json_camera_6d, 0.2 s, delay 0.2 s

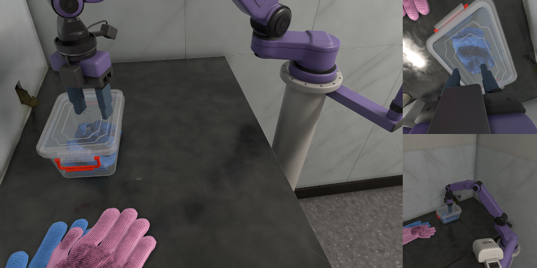R -222 -52 634, -2 76 65, -97 -18 18, 50. Camera 495, 2 -76 -65
{"arm": {"position": [-0.222, -0.052, 0.634], "rotation": [-0.252, 0.630, -0.735, -0.968, -0.178, 0.179], "gripper": 0.050}}

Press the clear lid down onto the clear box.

{"arm": {"position": [-0.233, -0.036, 0.646], "rotation": [-0.311, 0.616, -0.724, -0.950, -0.222, 0.219], "gripper": 0.050}}
